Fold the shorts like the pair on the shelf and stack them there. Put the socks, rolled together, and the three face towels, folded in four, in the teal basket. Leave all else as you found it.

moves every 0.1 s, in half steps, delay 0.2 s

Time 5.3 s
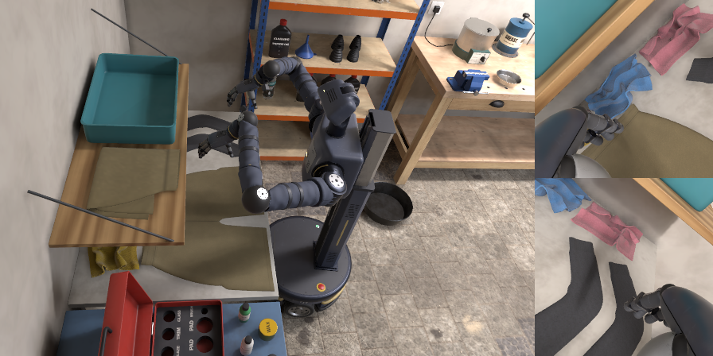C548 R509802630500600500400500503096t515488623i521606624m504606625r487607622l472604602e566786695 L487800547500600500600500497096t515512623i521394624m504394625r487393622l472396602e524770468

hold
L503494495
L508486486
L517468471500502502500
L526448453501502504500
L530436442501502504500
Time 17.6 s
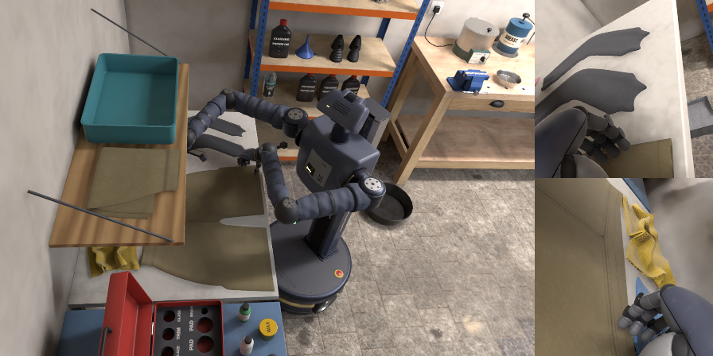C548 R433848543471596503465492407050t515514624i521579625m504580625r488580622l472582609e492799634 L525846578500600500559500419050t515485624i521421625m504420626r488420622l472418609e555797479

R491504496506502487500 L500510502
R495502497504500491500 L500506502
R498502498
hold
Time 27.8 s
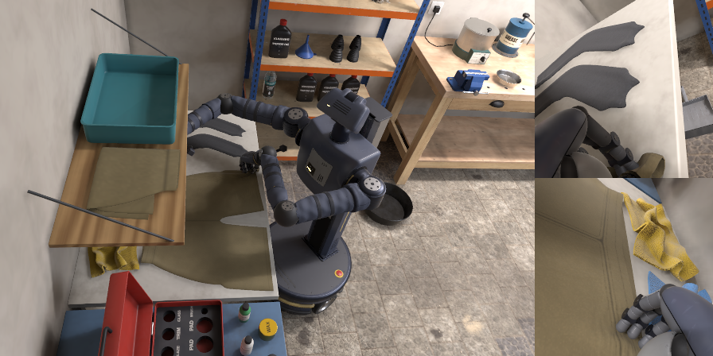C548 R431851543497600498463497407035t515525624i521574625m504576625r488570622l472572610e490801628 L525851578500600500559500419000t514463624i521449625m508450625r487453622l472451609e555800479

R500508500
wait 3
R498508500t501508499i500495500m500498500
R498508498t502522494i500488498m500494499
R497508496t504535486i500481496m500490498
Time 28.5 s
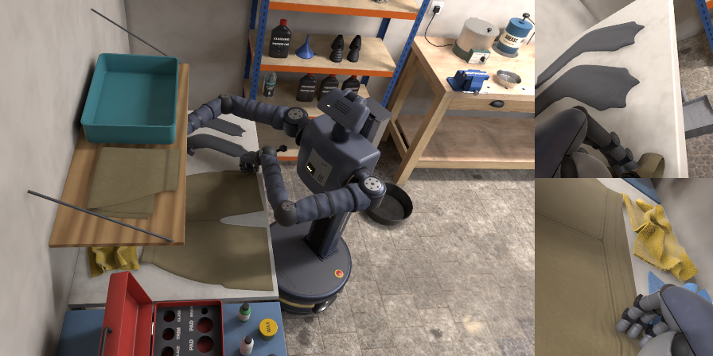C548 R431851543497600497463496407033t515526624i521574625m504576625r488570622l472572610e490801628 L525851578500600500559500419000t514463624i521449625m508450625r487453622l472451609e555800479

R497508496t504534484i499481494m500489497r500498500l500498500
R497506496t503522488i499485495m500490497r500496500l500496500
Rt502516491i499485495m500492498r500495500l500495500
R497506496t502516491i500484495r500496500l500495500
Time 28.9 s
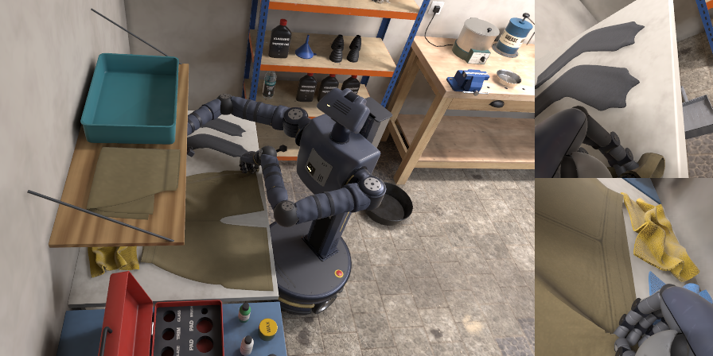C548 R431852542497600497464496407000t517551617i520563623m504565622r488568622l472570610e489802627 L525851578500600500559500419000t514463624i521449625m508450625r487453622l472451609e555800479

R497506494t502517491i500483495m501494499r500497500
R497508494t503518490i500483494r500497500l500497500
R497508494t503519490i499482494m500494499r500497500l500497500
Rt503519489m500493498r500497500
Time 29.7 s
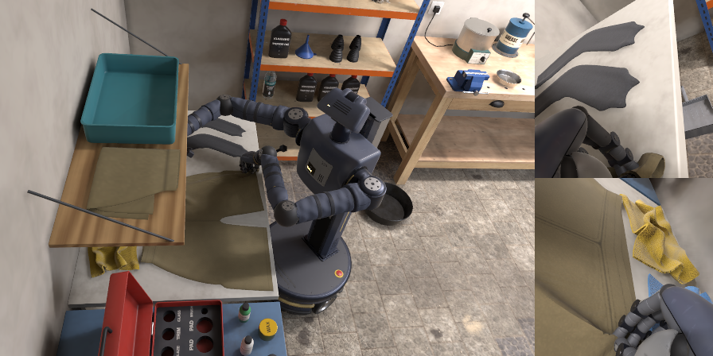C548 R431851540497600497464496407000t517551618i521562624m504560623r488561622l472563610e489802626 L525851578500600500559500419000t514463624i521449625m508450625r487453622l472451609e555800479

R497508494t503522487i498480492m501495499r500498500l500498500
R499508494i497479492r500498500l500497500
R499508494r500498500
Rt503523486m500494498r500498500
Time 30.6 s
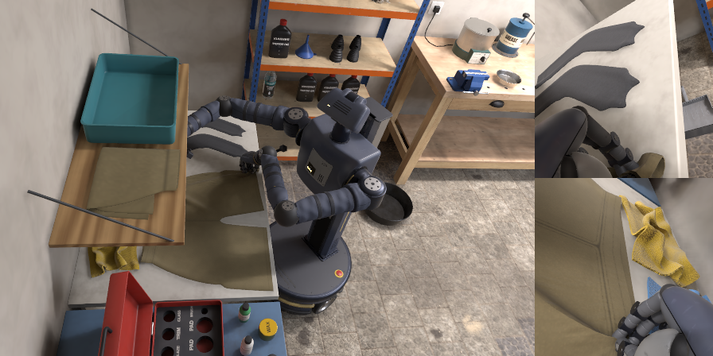C548 R430851539496600497464496407000t517553619i524561625m504556623r488556622l472558610e488802624 L525851578500600500559500419000t514463624i521449625m508450625r487453622l472451609e555800479

R498506500t503511493i495491496r500499500
Rl501499500
R500500500t499476513i498508505m500504504r500497500l501495500 L500500500
Rt500478513i499506505m500502504r500495500l500494500
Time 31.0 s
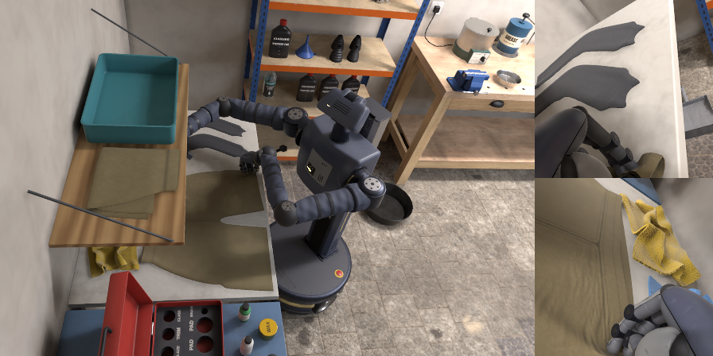C548 R430852538497600497464496407000t515567611i523547621m504552621r488554622l472557610e488802624 L525851578500600500559500419000t514463624i521449625m508450625r487453622l472451609e555800479

Rt501479512i499504504m500501503r500495500l500494499
Rt501482510i499500502m501498502r500495500l500496499
Ri499497500m501497501
Ri499495499m501496500l500499500 L498502500
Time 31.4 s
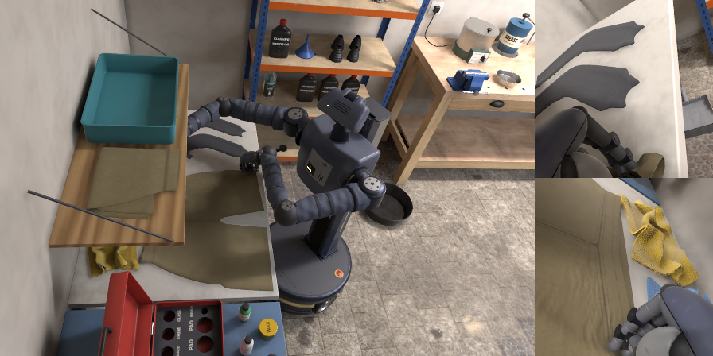C548 R430851539497600497463496407000t513564616i522551625m503552624r488550622l472550609e488802624 L525851578500600499559500419000t514463624i521449626m508449625r487453622l472451609e555800479

Rt502487505i498494498m501498499
Rt503502498i497485494m501494496
Rt505515489i496477489m501490494
Rt506517488i497476487m502489494
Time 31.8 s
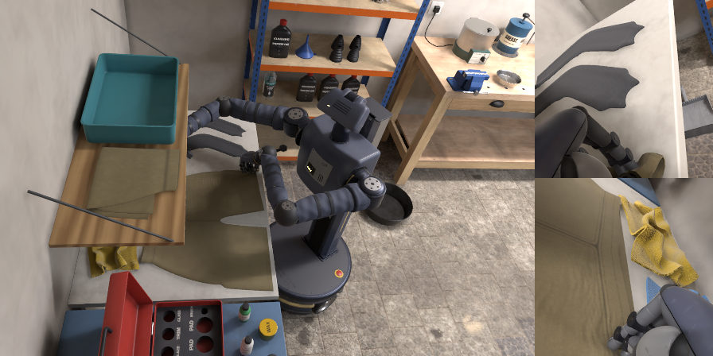C548 R430851538497600497464496407000t513563616i521551626m503550625r488547622l472549609e488802624 L525851578500600499559500419000t514463624i521449626m508449625r487453622l472451609e555800479

R498508502
Ri497480489
Rt504515490i497481490
hold
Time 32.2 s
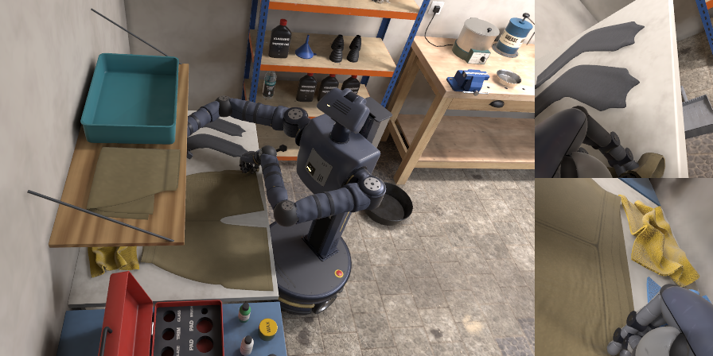C548 R430851538496600497463496407000t516565615i522547624m506549624r488547622l472549609e488802624 L525851578500600499559500419000t514463624i521449626m508449625r487453622l472451609e555800479

Rt503514491i496482491
Rt502502498i497490495m499497497r499507501l498507502
R500504500t499473508i499511501m499516501r499518502l497518503
R500500502498500500500t498452510i501531502m499527503r499535501l499530501
R500494502t499452511i501531502m500531502r500525500
R501492504i501534503m500527503r501513498
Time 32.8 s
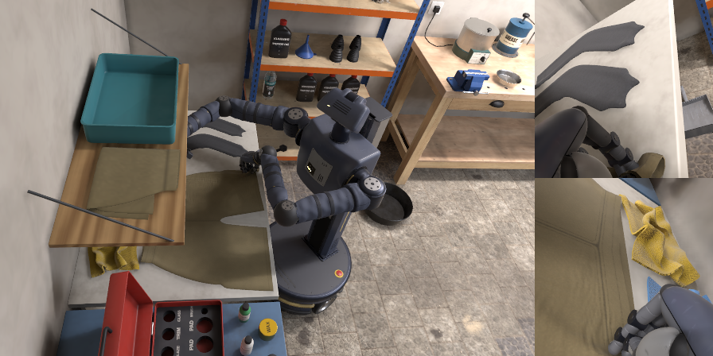C548 R430851539497600497463496407000t514564612i521548622m504554622r486564624l469566612e488802624 L525851578500600500559500419000t514463624i521449626m508449625r487453622l472451609e555800479

R502494502498498500500t502469503i498524499m500517499r501506498l502509498
R503496504498496498500t502488500i498509499m500506500
R503498506498496498500i499502500m500501500
R504498509498494500500i500497500
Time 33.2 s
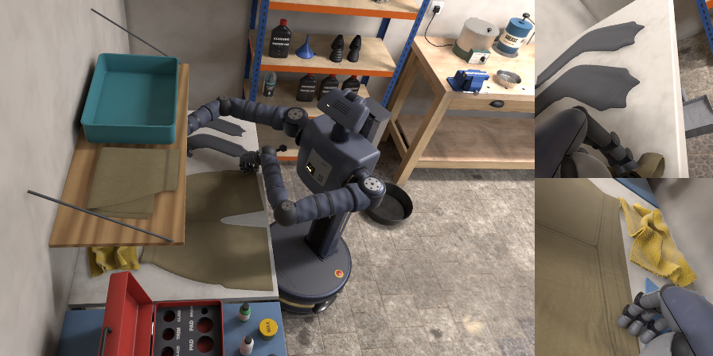C548 R430850539497600495465495407055t514514624i521585625m504583625r487581622l472583610e489802626 L525851578500600500559500419000t514463624i521449626m508449625r487453622l472451609e555800479

R506500509498492500500
R506500511500490498500i500498500
R506500511500490498500
R504498509498492498500
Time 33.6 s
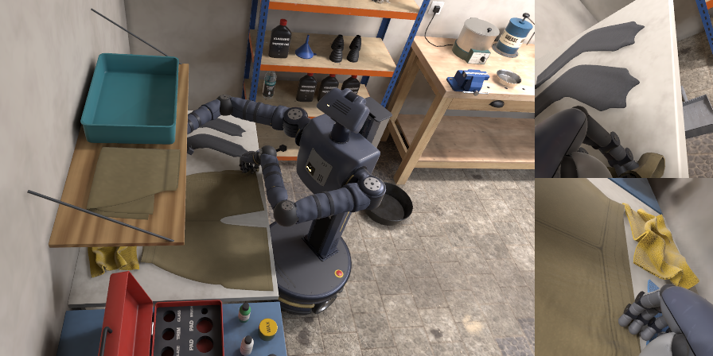C548 R431850541498600494470494405055t515512624i521582625m504582625r487582622l472585609e489802627 L525851578500600499559500419000t514463624i521449626m508449625r487453622l472451609e555800479

R503500508
R503500504500498500500
hold
hold
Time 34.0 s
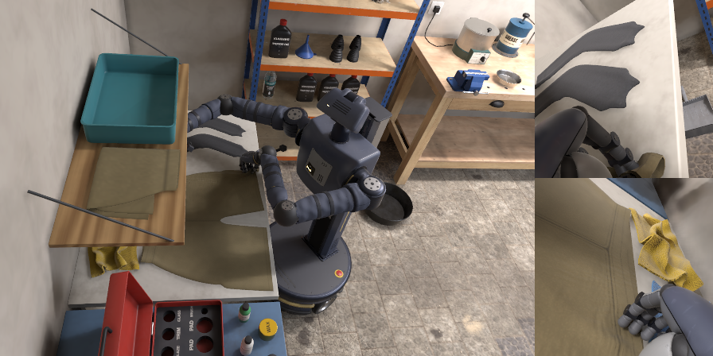C548 R432850543498600493474493404055t515512624i521581625m504582625r487582622l472585609e490803628 L525851578500600500559500419000t514463624i521449626m508449625r487453622l472451609e555800479

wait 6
R502502498
R507504493
R508506490
R505508495
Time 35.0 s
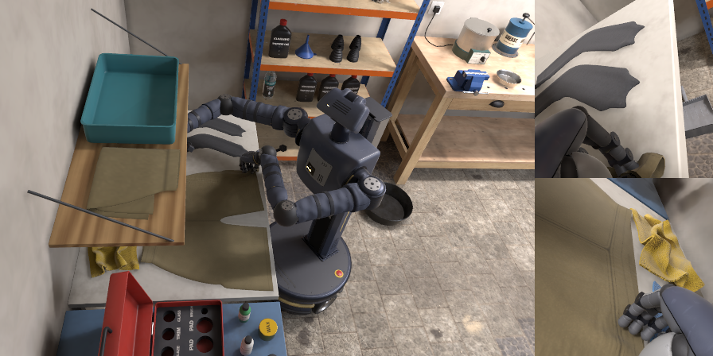C548 R433850542498600493474493404055t515512624i521581625m504582625r487582622l472585609e490803628 L525851578500600499559500419000t514463624i521449626m508449625r487453622l472451609e555800479

hold
R500506500
hold
R500508500
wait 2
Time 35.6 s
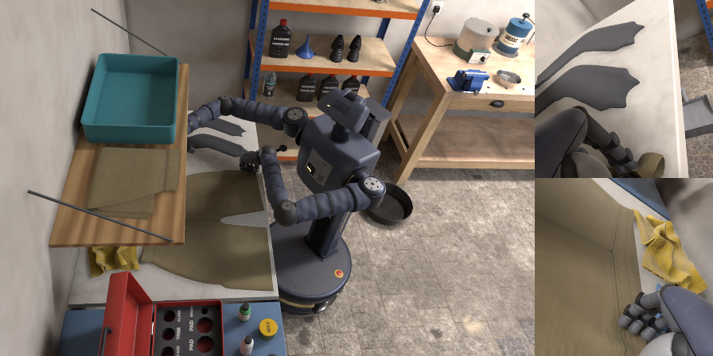C548 R433851541498600494474493404055t515512624i521581625m504582625r487582622l472585609e490803628 L525851578500600499559500419000t514463624i521449626m508449625r487453622l472451609e555800479

Rt500508500i500492500m500492500r500492500l500492500
R498508498t501508500i500496500m500498500r500494500l500494500
R497508496t502525496i500488499m500494499r500495500l500495500
R497508494t504539488i500481496m500490497r500496500l500496500
R499508494t504540486i500478495m500487497r500495500l501495500
R499504494i500483495m500487497r500492500l501492500
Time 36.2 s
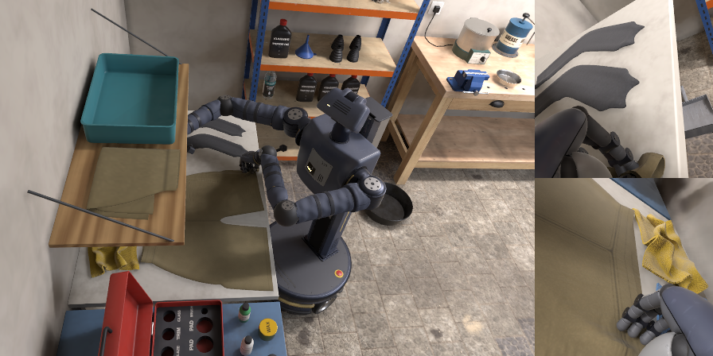C548 R433851541498600494474494404034t516526623i521573625m504577625r487576622l472578609e489803627 L525851578500600499559500419000t514463624i521449626m508449625r487453622l472451609e555800479

R499504494t500508498i499490498m500492500r500491500l500491500
Rt499501501i499492499r500492500l500492500
R499506496t499495503i500495500m500498501r500493500l500494500
Rt499493504i500497500m500499501r500495500l500495500
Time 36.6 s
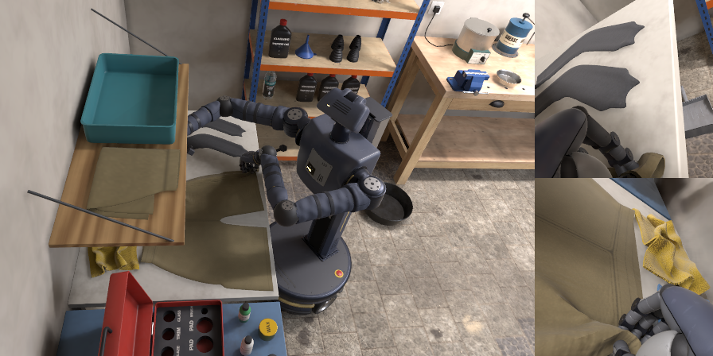C548 R433852540498600493474493404002t517546618i521562624m504564623r487566622l472567609e489804626 L525851578500600499559500419000t514463624i521449626m508449625r487453622l472451609e555800479

R498506498t499493503i500499500r500496500l500496500
Rt499493503i500501501r500497500
Rt499494502m500501501l500498500
Rt499494502i500502501r500498500
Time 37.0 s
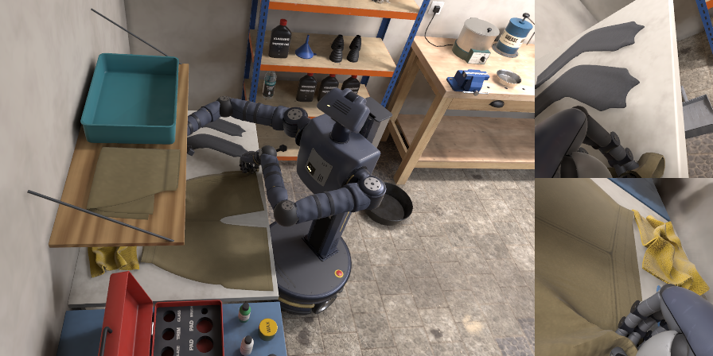C548 R433852539498600493474493404006t516540621i521560624m504562623r487561622l472562609e489804626 L525851578500600499559500419000t514463624i521449626m508449625r487453622l472451609e555800479

hold
Rm500501501l500499500
R500508500t500503499i500498499m500499500
R500510498t501512496i500494498m500497499
Rt502517494i500491497m500495499
R497508496
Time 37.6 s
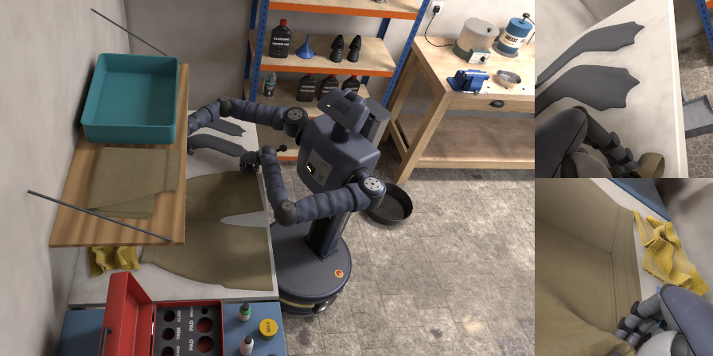C548 R433852539498600493474493404006t516539622i521559624m504561624r487559622l472560609e489804626 L525851578500600499559500419000t514463624i521449626m508449625r487453622l472451609e555800479

R497508496r500499500l500499500
R497508496t501510496i499493498r500498500
R497510496t501507498i499495499l500498500
R497510496t500504499i500496500m500499501
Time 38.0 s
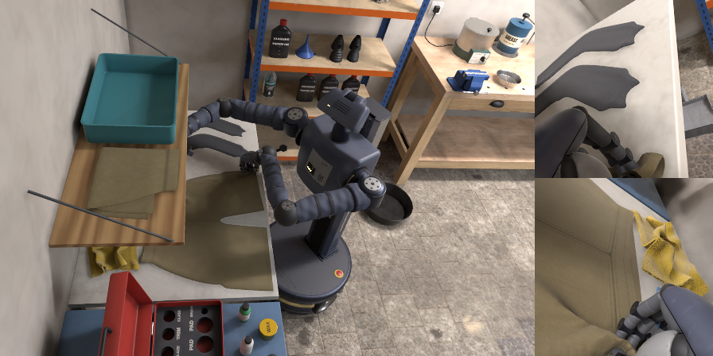C548 R432852538498600493474493404003t516541621i521558624m504559623r487558622l472560609e489804625 L525851578500600499559500419000t514463624i521449626m508449625r487453622l472451609e555800479

R497510496t500502500i500498500m500500501r500499500
Rt500500501i500499500r500499500l500499500
R500510498t500500501r500498500l500499500
Rt500499501i500501501m500501501
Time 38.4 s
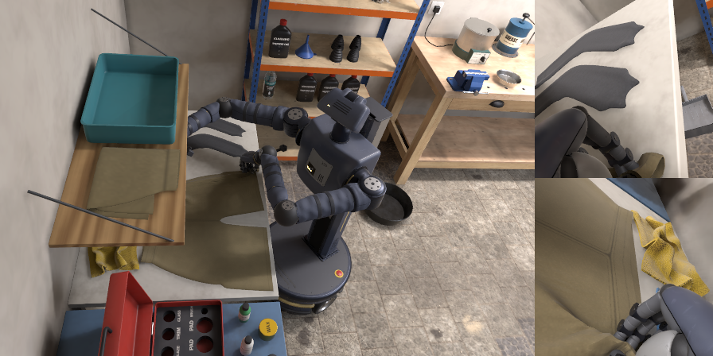C548 R432852538498600493474493404004t516539623i521557624m504558624r487556622l472558609e489804624 L525851578500600499559500419000t514463624i521449626m508449625r487453622l472451609e555800479

Rt500498501l500499500
hold
Rr500499500l500499500
Rt500505499i500497499m500498500
Rt501513495i500493497m500496499
R498510500t502519492i500489496m500494498l501499500
Rr500499500
hold
R500508500l500499500
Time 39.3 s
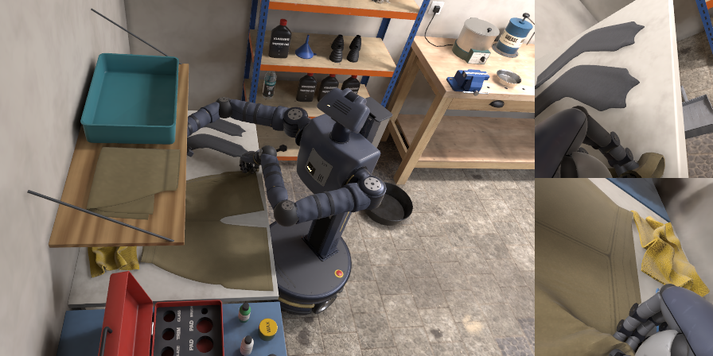C548 R432851537498600493474493404002t516540623i522557625m504557624r487553622l473556609e488804624 L525851578500600499559500419000t514463624i521449626m508449625r487453622l472451609e555800479

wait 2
R500506500502500502500r500499500 L500498500e502508498
R502504500505500505500 L500494498e502514500
R502498498508500511500 L499488496
R504492497509502517500m501495498 L499480496502498500500
R503488495506502519500 L501476494
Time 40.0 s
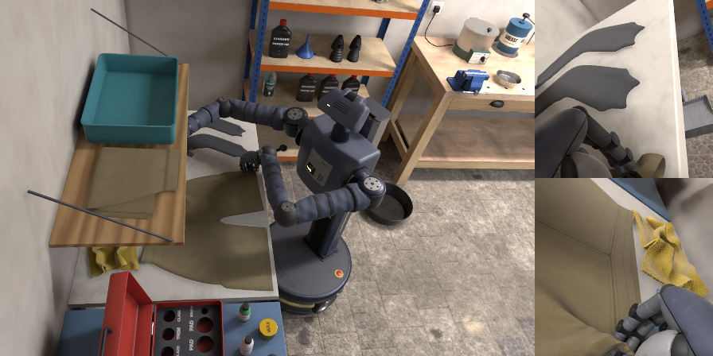C548 R432851537495600495474494404002t516540623i522557625m504557624r487553622l473555609e488803625 L525850578500600499559499419000t514463624i521449626m508449625r487453622l472451609e555801479

R503486495504500520500t501518492 L503476491
R505486493502500520500 L502476489500502500500
R505486493500500520500 L502476487
R504486491500500520500t501518493 L501478486500502500500
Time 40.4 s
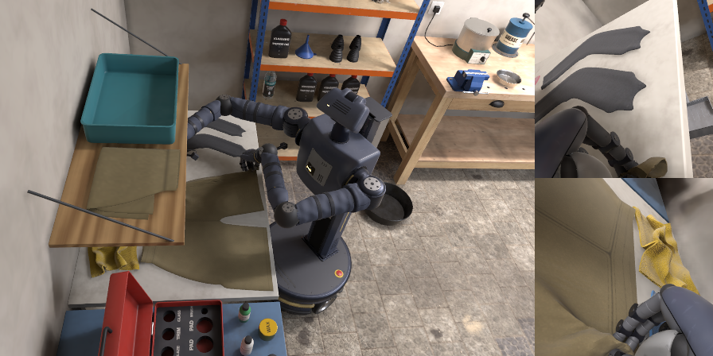C548 R433849537482598499474494404002t516540623i522557625m504557624r487553622l473555609e489801627 L525845577500600500560500420000t514463624i521449626m508449625r487453622l472451609e555799477

R504486491500500520500 L501476484500504500500
R504488489498500521500i499489496 L503476481500504500500
R504488487496500521500t501518492m500494498l500499500 L502476477500504500500
R504490487496500521500 L504476477500504500500e510468474
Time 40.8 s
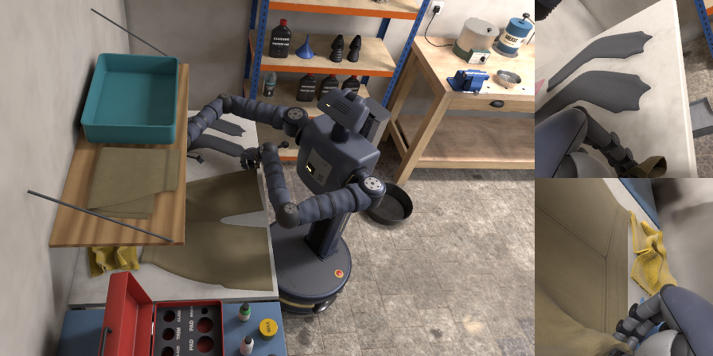C548 R433846535467594499475490404002t516541623i522557625m504557625r487553622l473555609e490801629 L526840573500600500558500418000t514463624i521449626m508449625r487453622l472451609e557797474

R504490487496498521500i498488496r500499500 L504478477500506500500e511454474
R503492491497498515500t501519492e503500506 L503484481e509458484
R501496494497500509500 L502490487500504500500e508472486
R502498498499500504500l500499500
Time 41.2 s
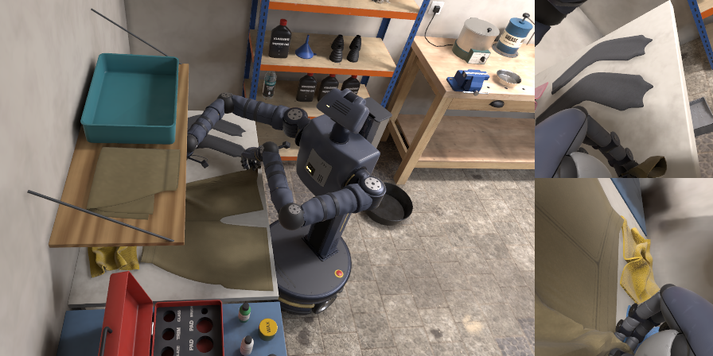C548 R433844532453588495478483404001t516541623i521557625m504557625r487552622l472554609e491802631 L526836568500600500555500416000t514463624i521449626m508449625r487453622l472451609e559789469

R502502498i500488495m500494497
hold
hold
L502498500
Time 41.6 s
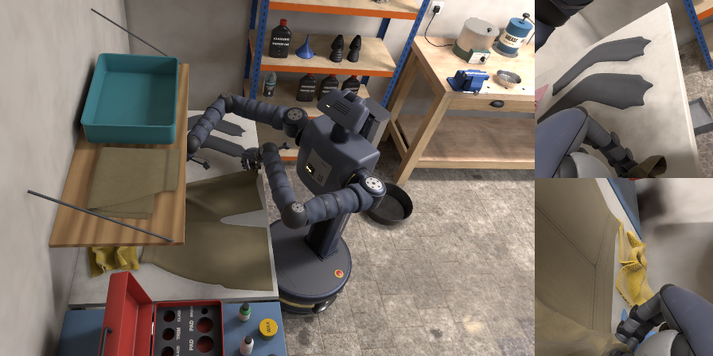C548 R433843531451587495479482404001t516540623i521556625m504557625r487552622l472553609e491802631 L526835567500600500554500416000t514463624i521449626m508449625r487453622l472451609e559788469

hold
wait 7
R501496496499500504500 L501492494
R501492492499500506500 L503482485
R503488485498500511500 L505466471e516466477
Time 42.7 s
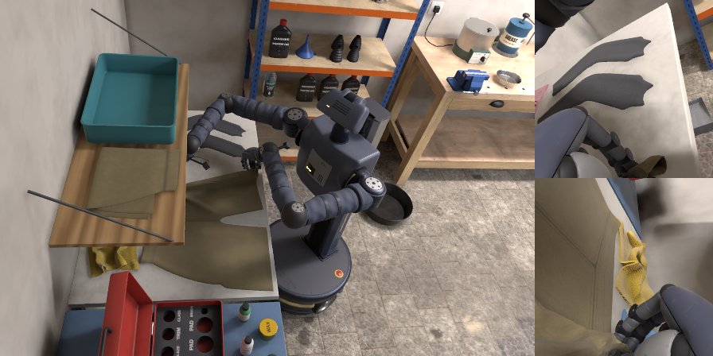C548 R433843531450586495479482404001t516540623i522556625m504557625r487552622l472553609e491802631 L526834567500600500554500416000t514463624i521449626m508449625r487453622l472451609e559787468

R504482477497500515500 L506454456498502500500e524460465
R505482473497500517500 L507448450e528468462
R505484471499500516500 L507452450500502498500
R505484471499500516500 L507454448500502498500
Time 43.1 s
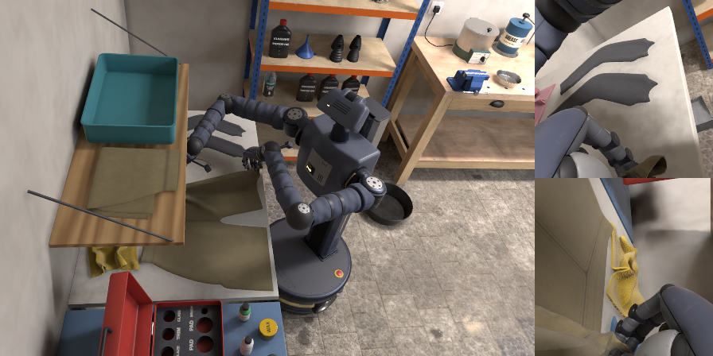C548 R434840527442581493481478404001t516541623i522556625m504557625r487552622l472553609e490803629 L528825559499600500553500415000t514463624i521449626m508449625r487452622l472451609e564781461

R505484471499500514500 L507458446500502500500
R505486471498500513500 L508464444500502500500
R504488467498500511500 L508470444
R504490467499500508500 L508474442500502500500
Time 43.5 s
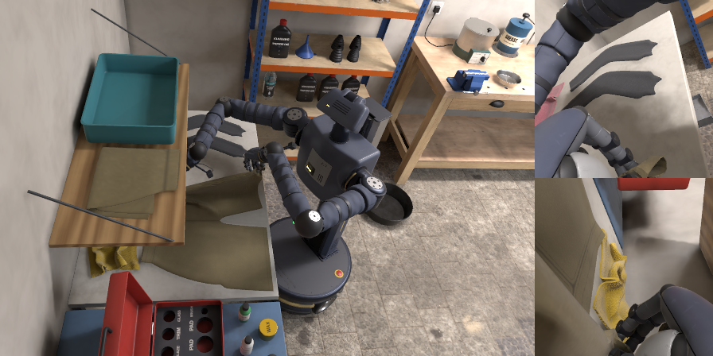C548 R435836519433574492484475405001t517541623i522556625m504557625r487552622l472553609e489805625 L529816546500600500552500414000t514463624i521449626m508449625r487452622l472451609e571779453

R504490465499500508500 L507476440
R504488465499500508500 L509478437500502498500
R505488462499500508500 L509478435e542498464
R505488460499500506500 L508480433498502500500
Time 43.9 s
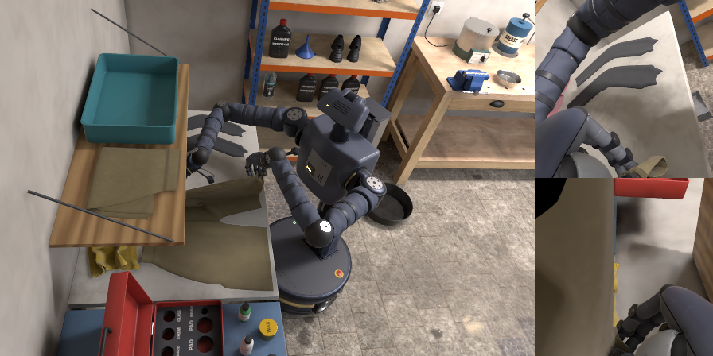C548 R436834513430571492485474405001t517541623i522556625m504557625r487552622l472553609e487807619 L531811534500600500551500414000t514463624i521449626m508449625r487452622l472451609e579780445

R503490461499500506500 L508482431498502500500
R503494461r500499500 L510486431500502500500
R505494460499500504500 L508488431500502500500
R503496461e494498467 L508492433500502500500
